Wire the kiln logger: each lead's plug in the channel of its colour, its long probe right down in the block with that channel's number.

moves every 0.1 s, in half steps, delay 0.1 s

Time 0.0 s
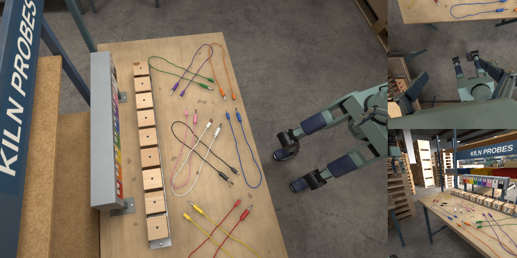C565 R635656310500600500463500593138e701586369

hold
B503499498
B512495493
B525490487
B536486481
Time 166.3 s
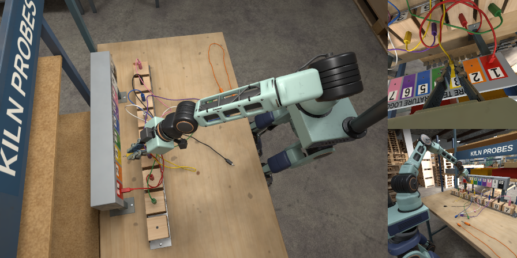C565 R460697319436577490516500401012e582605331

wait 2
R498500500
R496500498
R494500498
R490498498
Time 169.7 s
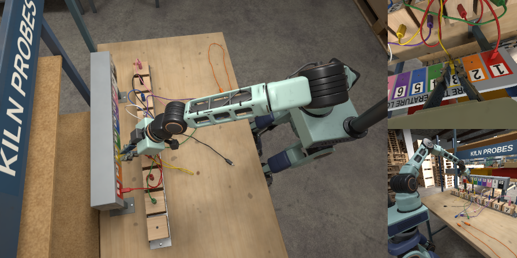C565 R454697318438578490516500401012e577611329

R506500502
hold
R504498502
hold
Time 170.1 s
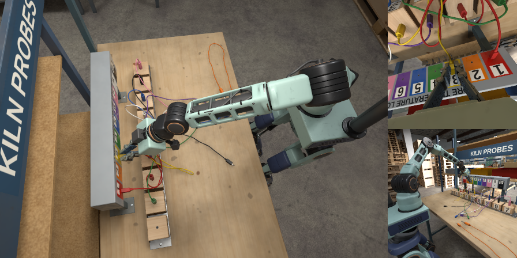C565 R454697318436577490516500401012e578609330

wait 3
R506498502500500500510
R506496502500500500505
R510490502500500500514
R514484502
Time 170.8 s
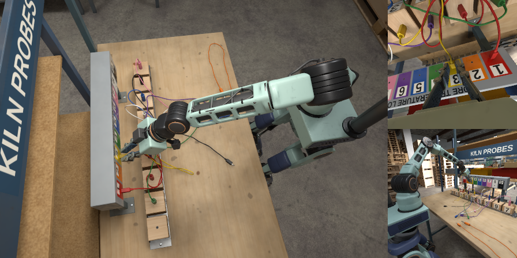C565 R454697319436577490516500401019e579608330

R530474505500500500512
R552464508
R568460514500492500500
R577468524502482500500
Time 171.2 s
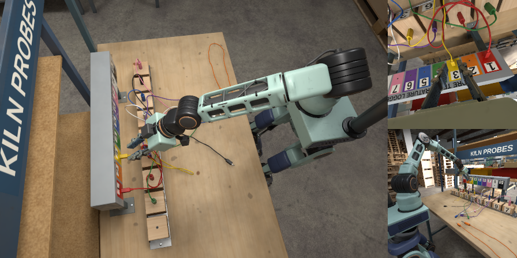C565 R463690320436576489517500401030e585602332

R571482536500470498500
R559494542500456496500e511448610
R547500547500448498500e497468600
R541506547500438498500
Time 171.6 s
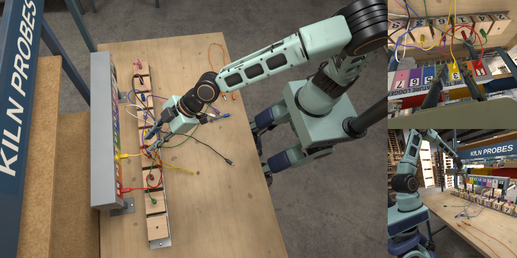C565 R478687328441577474541500409030e593588351

R538504553500430498500
R536506557498424498500
R536510559498422500500
R536512559500422500500
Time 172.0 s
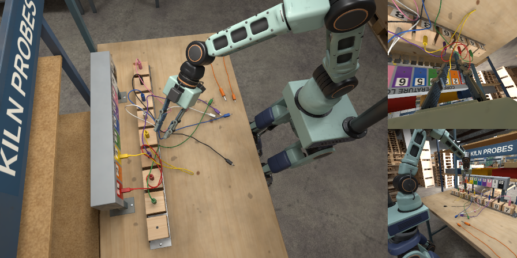C565 R486688339462577448581500442030e588587367

R536510559500422498500
R536510557500422498500
R536512557500422498500
R538518555500422498500
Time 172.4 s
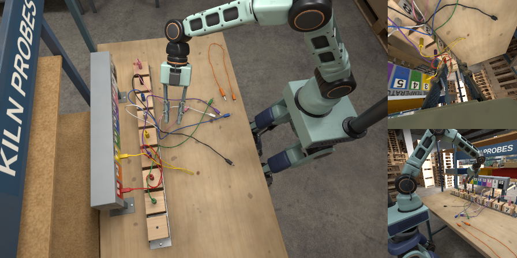C565 R494689351497577436600501496030e574596376

R536522551500422498500
R531528547500422498500
R529536543500424498500
R529542541500424500500
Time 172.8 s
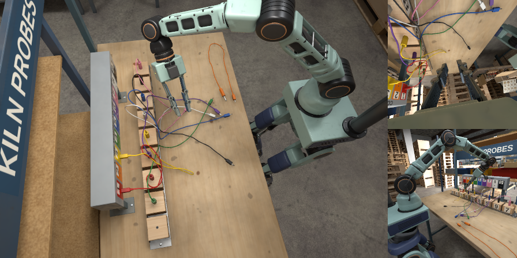C565 R501695362534577445585500552030e560610381

R531544539500424500500
R531544537500424500500
R531544537500422500500
R533542537500422500500
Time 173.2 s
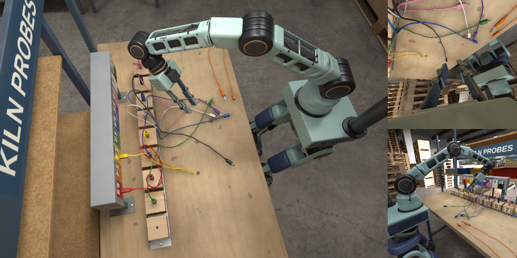C565 R508704371558577472543500590030e551623380

R533544537502422500500
R533542537502424500500
R535542537500422500500
R535542537500422500500
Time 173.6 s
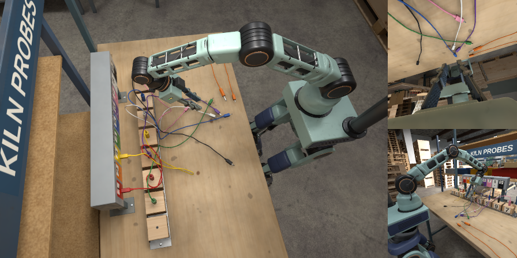C565 R515713379564576509487500599030e550625372

R535544537500424502500
R533546535500428502500
R533548531500432500500
R527550523500448500500
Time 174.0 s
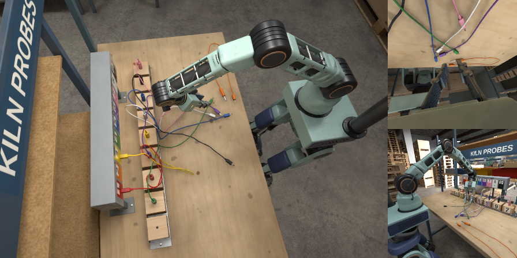C565 R523724387550577541436501577030e556616364

R519548517500464502500
R508538510500480502500
R504528504500492500500
R502514502500498500500
